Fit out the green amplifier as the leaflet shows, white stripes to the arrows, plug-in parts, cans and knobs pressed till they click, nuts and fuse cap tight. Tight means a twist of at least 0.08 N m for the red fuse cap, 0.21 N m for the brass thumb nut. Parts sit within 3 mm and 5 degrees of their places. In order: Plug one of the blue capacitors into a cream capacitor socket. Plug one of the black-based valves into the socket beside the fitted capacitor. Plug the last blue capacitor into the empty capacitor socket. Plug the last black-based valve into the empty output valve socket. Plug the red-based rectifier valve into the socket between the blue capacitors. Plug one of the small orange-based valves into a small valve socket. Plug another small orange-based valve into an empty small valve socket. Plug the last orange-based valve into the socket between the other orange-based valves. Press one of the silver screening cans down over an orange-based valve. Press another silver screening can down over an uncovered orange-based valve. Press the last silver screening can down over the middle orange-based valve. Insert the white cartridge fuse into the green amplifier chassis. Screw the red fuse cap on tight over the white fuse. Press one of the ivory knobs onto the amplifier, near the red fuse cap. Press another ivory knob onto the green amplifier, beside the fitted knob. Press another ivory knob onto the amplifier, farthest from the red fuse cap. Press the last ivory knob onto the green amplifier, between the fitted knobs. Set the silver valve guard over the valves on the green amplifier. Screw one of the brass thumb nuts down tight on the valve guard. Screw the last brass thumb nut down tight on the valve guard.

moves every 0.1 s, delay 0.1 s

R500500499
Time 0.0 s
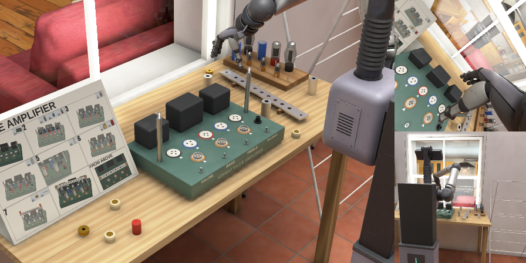C532 R526687639500600500427500569081t513490603i518589604m503590605r489590602e614624644

R500497499
R500490499e500491500
R500481499e500482500
R500476499e499475500
R500479499e499477500
R500487499
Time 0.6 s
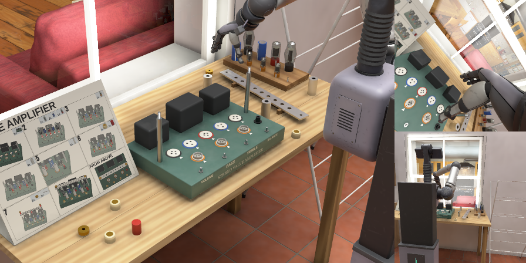C532 R526682639500600500427500569081t513490603i518589604m503590605r489590602e614620644

hold
hold
hold
hold
Rr500495501
Ri501500500m501500500r500472498
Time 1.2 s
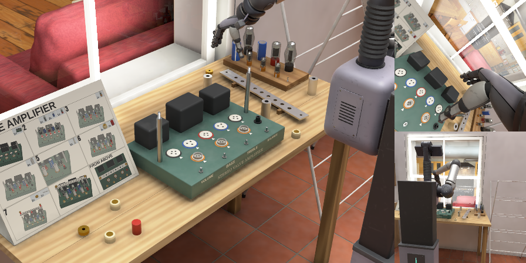C532 R526679638500600500427500569081t513490603i518589604m503590605r489589602e614616644

Ri502500500m502500500r501448478
Rr502454460
Rr501476459
Rr501494477
Rr501499493
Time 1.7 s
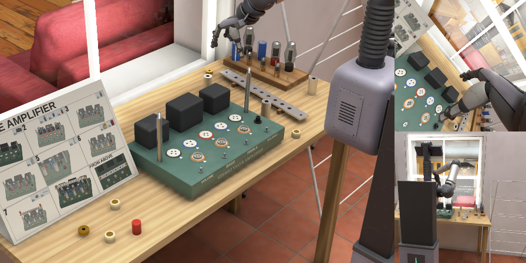C532 R526679638500600500427500569081t513490603i520589604m505590605r491534560e614616644

Rr500500496
B501498502
B503490509
B506477519
B510464530
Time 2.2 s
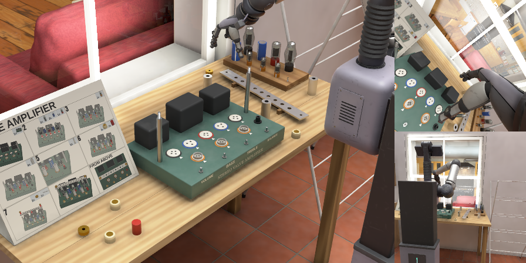C532 R525679638500600500426500568081t513489603i520589604m505590605r491534556e614616645

B514453539
B517445546
R499500502 B519440551
B519438554
B519439554
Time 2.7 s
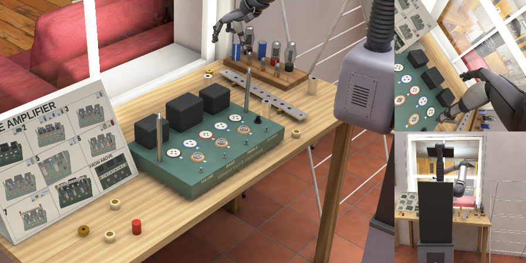C532 R528679651500600500416500554081t513489603i520589604m505590605r491534556e613616673

B518442551
B517447545
B513455538
B510466528
B506479518
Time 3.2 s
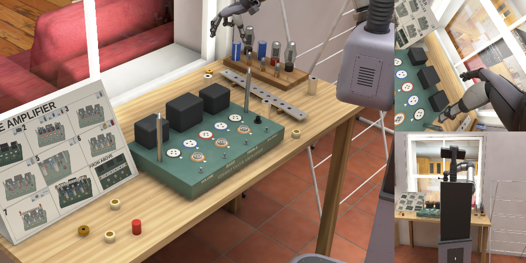C532 R527679661500600499409500541081t513489603i520589604m505590605r491534556e609616692

hold
R500499496
hold
hold
hold
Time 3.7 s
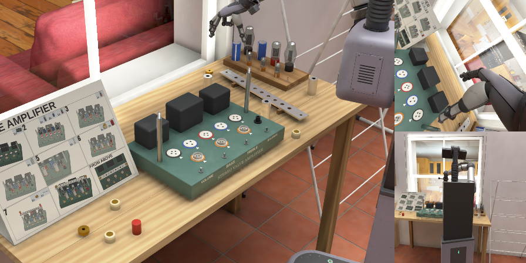C532 R527679660500600500408500539081t513489603i520589604m505590605r491534556e608616697

hold
hold
hold
R500501499t500505501i500492501m500495500
R501504501t500512501i500486501m500488500
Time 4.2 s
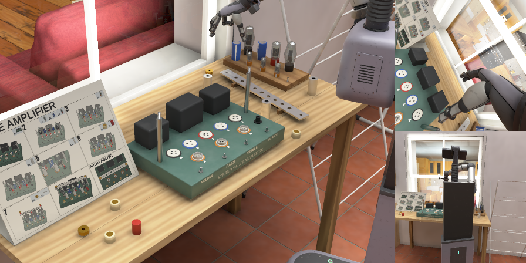C532 R527679661500600500408500539081t513491604i520587605m505588605r491534556e608617697

R503511507500502500500t500512501m500488500
R505517515500505500500t500505500i500496500m500494500
R510523531500510500500t500504500i500498500m500495500
R515527547500514500500t500510500i500494500m500495500r500500499
R520529562500519500500t500503500i500499500m500498500
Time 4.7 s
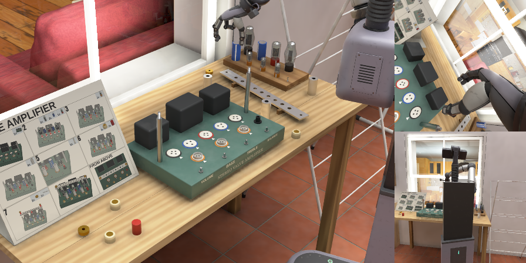C532 R530686670500600500412500547058t513504605i520574605m505575605r491534556e610617700

R523530572500522500500t500511500i500495500m500494500r500500499
R524530577501524500500t500497500i500502500m500501500r500500501e521505523
R525530579501524500500e520507523
R525530579501524500500e519509523
R526530579500524500500m500501500e517512524
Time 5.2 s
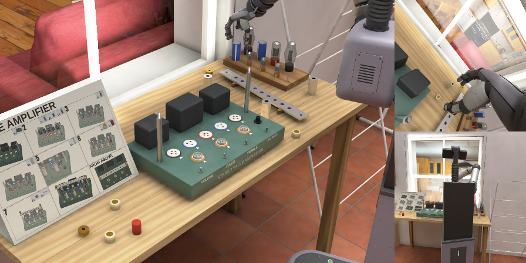C532 R538697698500600500429500570056t513506605i520574605m505574605r491534556e617619708

R526530579500524500500r500500499e514514524
R526531579501524499500e512516524
R525531579501524499500e509518523
R525531579501524499500
R525530580501524500500
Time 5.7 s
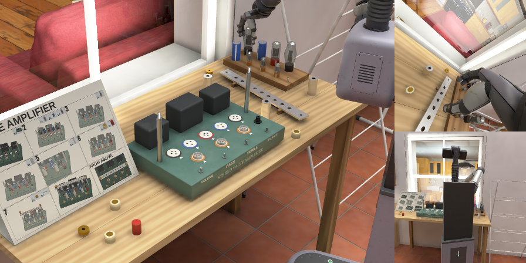C532 R549710730500600499456501590058t513504605i520574605m505575605r491534555e623625719

R525530580501524500500
R525530580501525500500
R525530580501525500500
R525530580501524500500
R525529579501524500500
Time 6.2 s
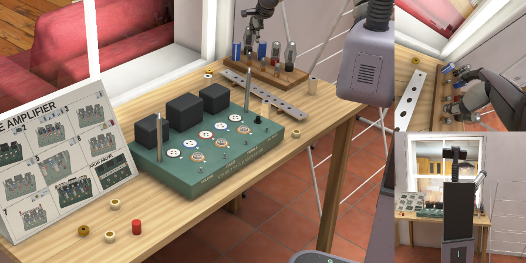C532 R559722763500600499489501599058t513504605i520574605m505575605r491534555e624634727

R524529576501523500500
R522529570501521500500
R518527556501517500500
R513524541501513500500
R507517523
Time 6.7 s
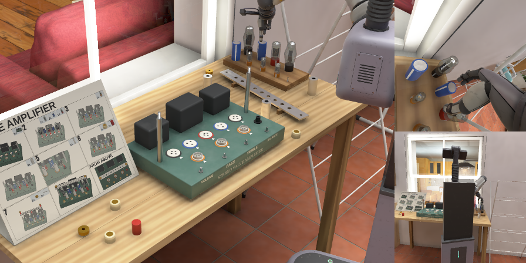C532 R569736793500600499520501598058t513504605i520574605m505575605r491534555e618650735

R503511511
hold
hold
hold
hold
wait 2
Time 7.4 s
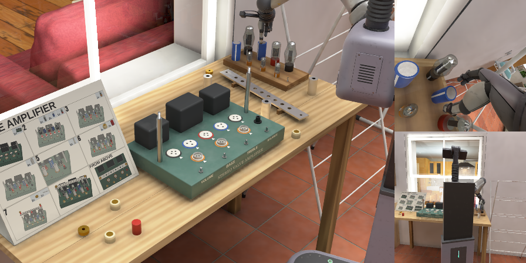C532 R570739796500600500523500597058t513504605i520574605m505575605r491534555e616653736

hold
R501498498
hold
R501498498
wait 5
R500505500t500504500i500496500m500495500
R500512501
R500520502t500504500i500496500m500495500
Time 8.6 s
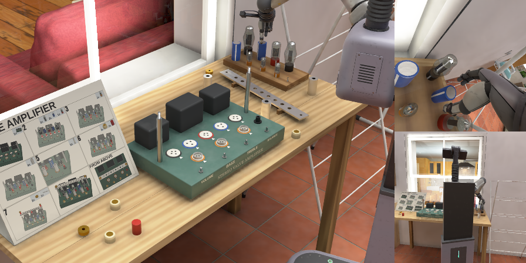C532 R570739796500600500523500597054t513506605i520572605m505572605r491534555e616654736

R499524501t500504500i500496500m500495500
R499522500t500504500i500495500m500495500
R500516499t500504500i500495500m500495500
Rt500504500i500495500m500495500
R501503499t500504500i500495500m500495500
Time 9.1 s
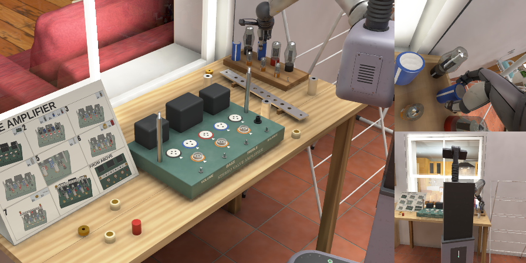C532 R570747797500600500523500597042t513511605i520566605m505565605r491534555e613658736

Rt500504500i500495500m500495500
R500499499t500504500i500495500m500495500
Rt500505500i500495500m500495500
Rt499500500i500494500m500500499
Rt500504499i500498499m500498499
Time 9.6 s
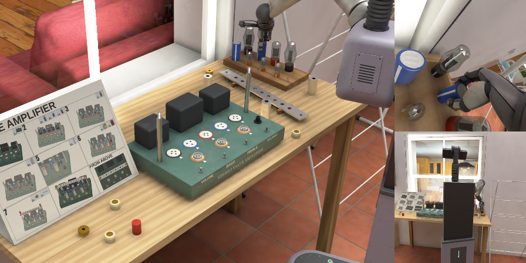C532 R570748797500600500523500597031t513515605i520559606m505559606r491534555e613659736

Rt501510498i500497499m500496498r500500499
Rt501515497i499496498m500494498r500500497
Rt501511498m500495499
Ri499494499m500494499r500500498
Rr500500498
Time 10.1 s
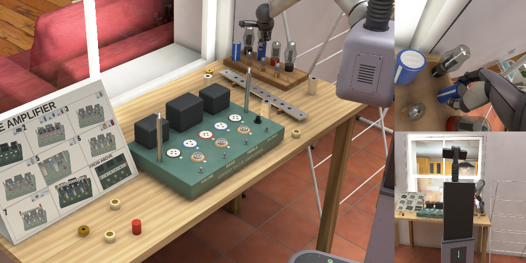C532 R570748797500600500523500597029t513517604i520558605m505559605r491534552e613659736

R500497499t501511498r500500498
R500494499m500494498r500500498
R500484499t501512498r500500498
R501470498r500501498
R498456490500497500500r500501498
R493446475500491500500t501514497i499493498m500493497r500501498
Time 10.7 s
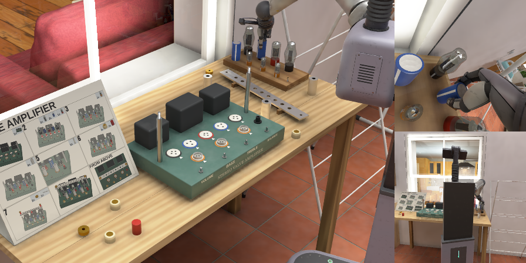C532 R569745797500600500523500597029t513517604i520558605m505558605r491534549e614657736

R487440456500483500500t501515497m500492497
R482438437500477500500r500501499
R478440425500472500500m500493498
R476446418500469500500
R475457415500467499500
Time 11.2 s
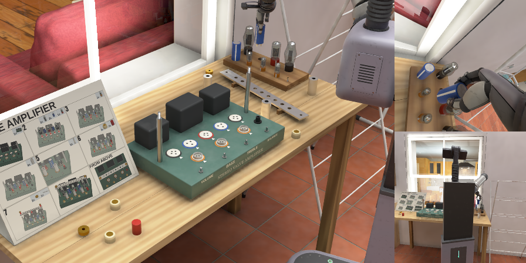C532 R563719776499600500496500600029t513517604i520558605m505558605r491536547e628637730

R474471414500466499500
R474484414500466499500
R473493413499466499500
R473498413499467500500
R473499413499467500500
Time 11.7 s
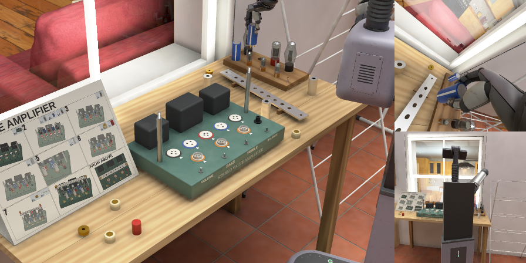C532 R552710742500600501451499587029t513517604i520558605m505558605r491536547e630629724

R473500413499466500500
R474500413499466500500
R474501412499466500500
R474501412499466500500
R473504412499466500500
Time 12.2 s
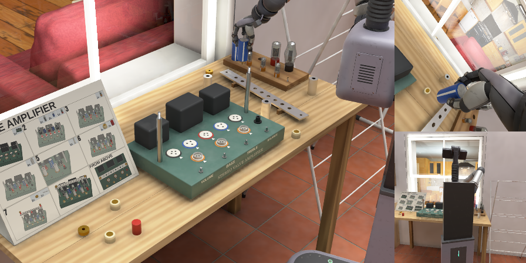C532 R541710708500600501417499556029t513517604i520558605m505558605r491536547e619625717

R473511413499466500500
R473522413499467500500
R473536413499467500500
R475545418499469500500e437529475
R478549426499472500500e441536478
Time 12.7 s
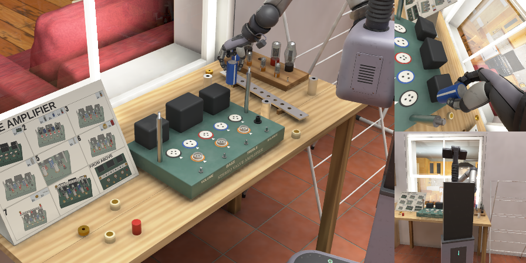C532 R530717674500600501401500513029t513517604i520558605m505558605r491536547e598628706

R484543442499478500500
R490531461499485500500
R495518477
R498508489499496500500
hold
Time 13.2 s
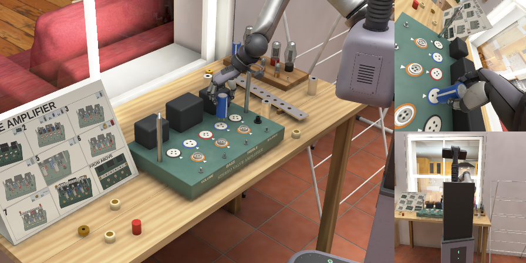C532 R524731656500600501401500488029t513517604i520558605m505558605r491536547e585637701

hold
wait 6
R501500500
hold
hold
hold
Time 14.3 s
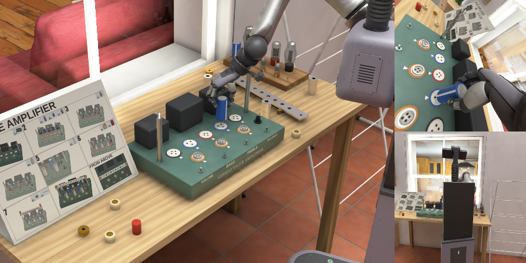C532 R524732655500600500401500487029t513517604i520558605m505558605r491536547e585638701

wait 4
R500501499
R499503499
R499506499
R499507499
R500508499
R500506499
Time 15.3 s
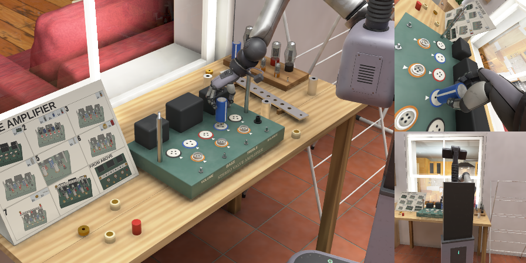C532 R524734655500600500401500487029t513517604i520558605m505558605r491536547e583640701

R501505499
R501504499
R501504499
R500504500
R500504500
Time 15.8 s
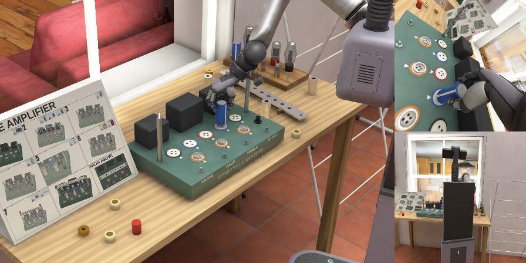C532 R524736655500600500401500487029t513517604i520558605m505558605r491536547e582641701

hold
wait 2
R501504499t502523494i499490498m500489496
R501506499t503529490i499487496m499485494
R501509498t503530490i498486496
R501510499500500500500i498485496m499484494
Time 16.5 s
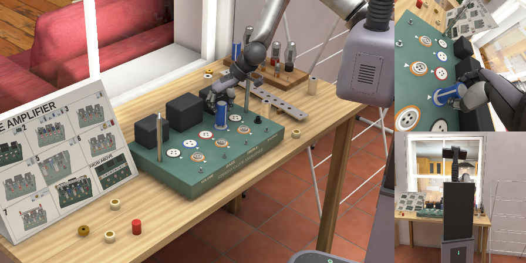C532 R524737655500600500401500487027t513518604i520557605m505558605r491536547e582642702

R501508499
R501509500
R500510500
R500511500
R500511500
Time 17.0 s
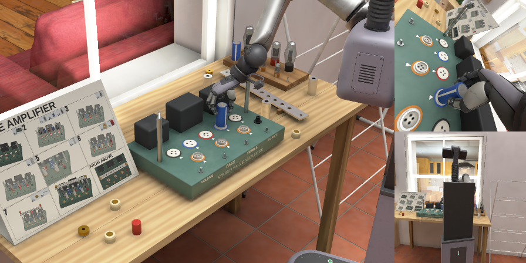C532 R524738655499600500401499487027t513518604i521557605m504557605r491536547e581644702

R500511500m501486495
hold
R500509500
R500510500
R500511499
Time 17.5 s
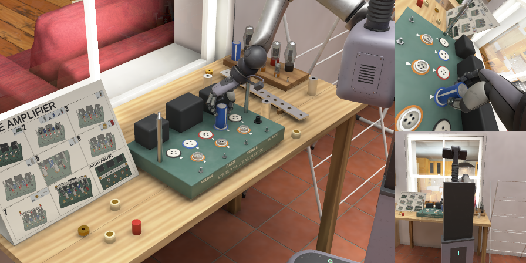C532 R524739655499600500401499487027t513517604i521556605m505557605r491536547e581644702

R500512500
hold
hold
hold
R501511500
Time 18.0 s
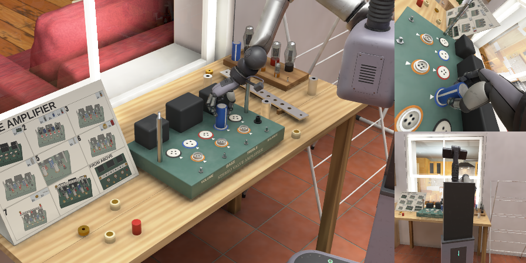C532 R524740655499600500401499487027t513517604i521556605m505557604r491536547e581645702

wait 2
R501505499t502523494i498490497m500489497
R501499499t500508499i499496499m500496499
R501495500t500499500i500501500m500501500
R501490502500501500500t500498500i500502500m500502500
R501478509500503500500t500497500i500503500m500503500
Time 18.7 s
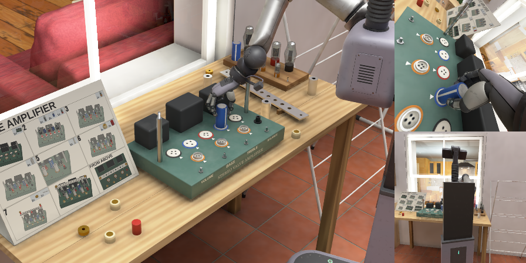C532 R524739655500600500401500487031t513515605i521558606m505559605r491536547e581643702

R501465521500505500500t500496500i500503500m500503500
R501461541500510500500t500490499i500514499m500511500r500499504e531469513
R501465560500514500500t500490500i499518499m500513501r500498505e537473522
R503476577500518500500i499513499r500498506e538483529
R504487587500521500500i499503500m501505500r500499504e536492531
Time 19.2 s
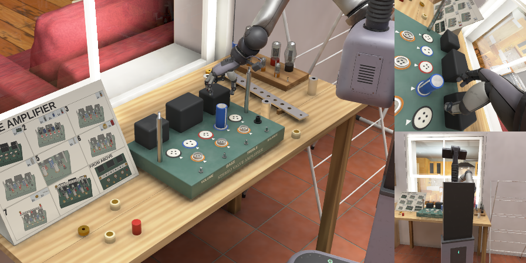C532 R525726673500600500400500502058t513505605i520576605m505572606r491534552e593633708

R506495591500522500500t499499500r500500503e533498531
R508498591500523500500r500500502e531502529
R510499590501523500500m500501500e529503526
R512500589501523500500e526505523
R513500588501523500500e524506520
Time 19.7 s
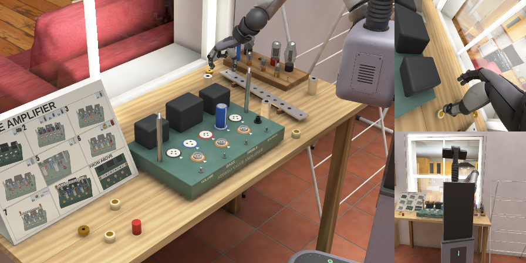C532 R528725710499600500406500533059t512503605i520575605m505574605r492534555e606633719

R515500587500523499500e522507518
R516499586500523500500
R518499585501523500500
R520499584501523500500
R522499583501522499500
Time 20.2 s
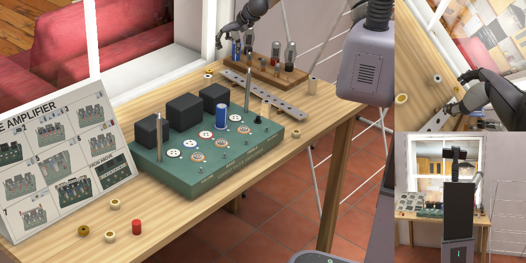C532 R534725742499600499419500559059t512503605i520575605m505575605r492534555e613636725

R524499582501522500500
R525500581501523500500
R527499580501523500500
R528499578500523500500
R530499577500522500500
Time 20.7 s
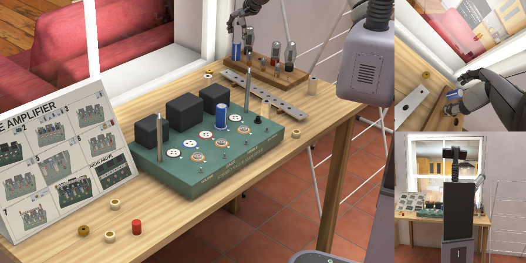C532 R545725779500600500445500583059t512503605i520575605m505575605r492534555e618644732

R531500574500522500500
R530501566501520500500
R527502555501517500500
R519504538501512500500
R512504523501508500500
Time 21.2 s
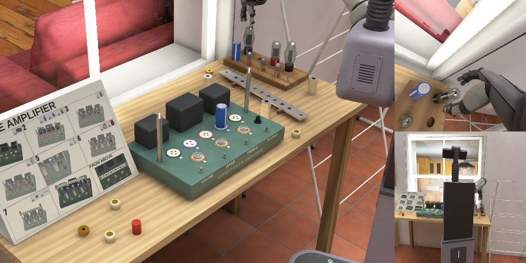C532 R556726805500600499468501595059t512503605i520575605m505575605r492534555e618655737

R506503510
hold
hold
hold
hold
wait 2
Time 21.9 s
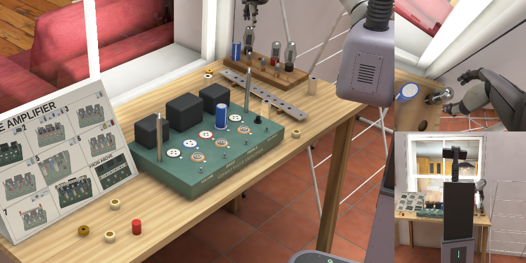C532 R558727808500600500472500596059t512503605i520575605m505575605r492534555e617657737

hold
hold
R500498498
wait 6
R500505499t500505500i500494500m500495500
R500513500
R499522500i500495500m500495500
R499526501t500504500i500495500m500495500
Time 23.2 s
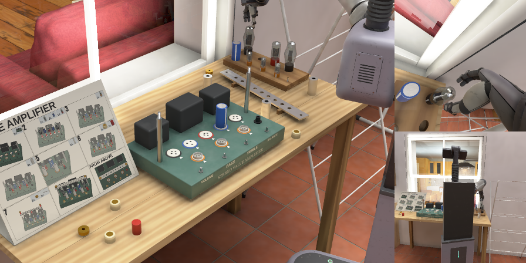C532 R558729808500600500472500596050t512507605i520570605m505570605r492534555e617658737

R500523500t500504500i500495500m500495500
R501516499t500504500i500495500m500495500
R500508499t500504500i500495500m500495500
Rt500504500i500495500m500495500
Rt500504500i500495500m500495500
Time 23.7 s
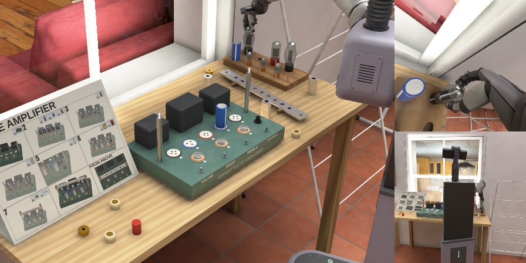C532 R558737809500600500472500596038t513513605i520562605m505563605r492534555e614662737

Rt500504500i500495500m500495500
Rt500501500i500499500m500499500
Rt500506499i500498499m500498499
Rt501512498i499496499m500496498r500500498
Rt501515497i499494499m500493498
